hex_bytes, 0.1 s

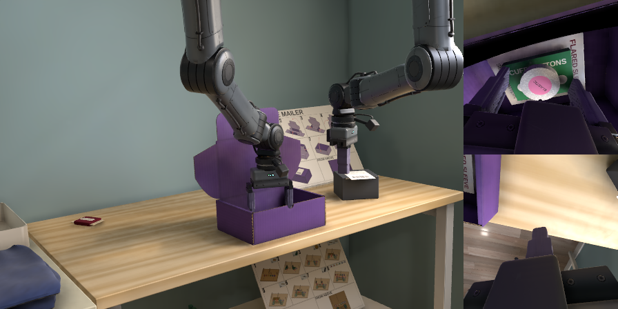R 304 314 1461, -1 100 0, 52 1 86, 0. L 88 406 1380, 1 100 1, 99 -1 16, 92. Base. Camera 450, -1 17 98, 100 4 0

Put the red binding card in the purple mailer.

800800800800800800FFF801802740800800800060800800800
